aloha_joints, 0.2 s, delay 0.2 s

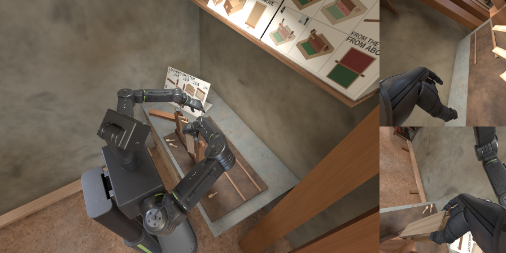R joints 105 -11 -119 78 -29 36 105, 393 219 303, 13 10 -99, -59 81 1, 31, tips 13 9 105, 13 68 106, 5 38 53, -9 36 47, -19 35 43. L joints 45 78 -56 102 85 -33 -30, 541 370 289, 32 11 -94, -71 69 -16, 42, tips 12 -2 105, 12 -76 106, 5 -36 62, -8 -34 56, -18 -33 50. Torso joints 878. Base. Camera 112 -436 1278, 25 57 -78, 88 -46 -5
[0.793, 1.360, -0.971, 1.779, 1.477, -0.584, -0.519, 0.52, 0.012, -0.002, 0.105, 0.012, -0.076, 0.106, 0.005, -0.036, 0.062, -0.008, -0.034, 0.056, -0.018, -0.033, 0.050, 1.838, -0.187, -2.085, 1.370, -0.514, 0.620, 1.835, 0.39, 0.013, 0.009, 0.105, 0.013, 0.068, 0.106, 0.005, 0.038, 0.053, -0.009, 0.036, 0.047, -0.019, 0.035, 0.043, 0.878, 0.000, 0.000, 0.000]

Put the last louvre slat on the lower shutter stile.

[0.793, 1.363, -0.970, 1.782, 1.479, -0.585, -0.518, 0.52, 0.012, -0.002, 0.105, 0.012, -0.076, 0.106, 0.005, -0.037, 0.062, -0.008, -0.034, 0.055, -0.017, -0.033, 0.050, 1.713, -0.172, -1.999, 1.206, -0.643, 0.773, 1.847, 0.20, 0.014, 0.025, 0.103, 0.014, 0.053, 0.104, 0.005, 0.037, 0.054, -0.009, 0.036, 0.047, -0.018, 0.035, 0.043, 0.877, 0.000, 0.000, 0.000]
